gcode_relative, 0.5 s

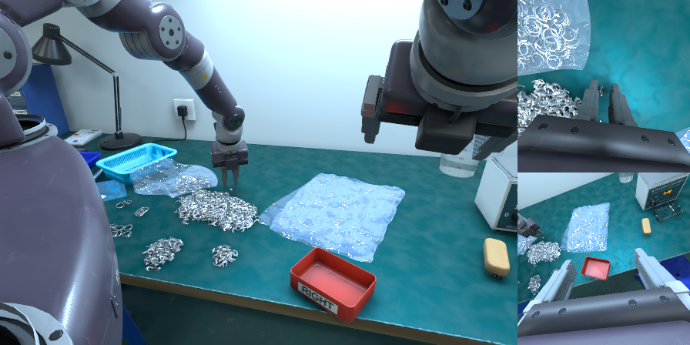R 460 -116 346, 58 49 -65, 61 -79 -5, 94. L 496 464 33, 9 29 -95, 95 -32 0, 20. Camera 152 -305 464, 45 78 -44, 86 -51 -2

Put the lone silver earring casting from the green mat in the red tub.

T1 G91 G1 X-0.5 Y-0.5 Z0.3
T2 G91 G1 X1.1 Y1.6 Z-16.4
